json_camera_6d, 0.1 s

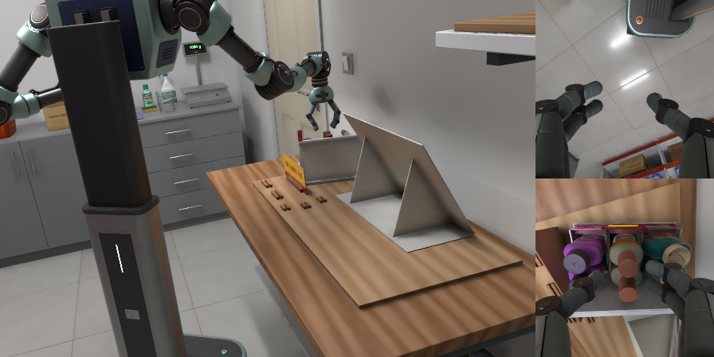R 212 -198 1852, 15 94 32, 98 -17 5, 46, tips 0 -32 146, 12 31 146, -12 31 146. L -615 -100 1812, 10 94 34, -29 35 -89, 49, tips 0 34 146, 12 -33 147, -12 -33 147. Base. Camera 667, -10 -94 -34
{"right": {"position": [0.212, -0.198, 1.852], "rotation": [-0.099, -0.304, 0.947, 0.984, -0.172, 0.048], "gripper": 0.046, "thumb": [0.000, -0.032, 0.146], "index": [0.012, 0.031, 0.146], "middle": [-0.012, 0.031, 0.146]}, "left": {"position": [-0.615, -0.100, 1.812], "rotation": [0.953, 0.006, -0.304, -0.287, 0.353, -0.891], "gripper": 0.049, "thumb": [0.000, 0.034, 0.146], "index": [0.012, -0.033, 0.147], "middle": [-0.012, -0.033, 0.147]}, "base": [0.000, 0.000, 0.000]}

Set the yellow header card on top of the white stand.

{"right": {"position": [0.210, -0.203, 1.835], "rotation": [-0.296, -0.282, 0.913, 0.944, -0.232, 0.234], "gripper": 0.046, "thumb": [0.000, -0.032, 0.146], "index": [0.012, 0.031, 0.146], "middle": [-0.012, 0.031, 0.146]}, "left": {"position": [-0.615, -0.100, 1.812], "rotation": [0.953, 0.005, -0.304, -0.286, 0.353, -0.891], "gripper": 0.050, "thumb": [0.000, 0.034, 0.146], "index": [0.012, -0.033, 0.147], "middle": [-0.012, -0.033, 0.147]}, "base": [0.000, 0.000, 0.000]}
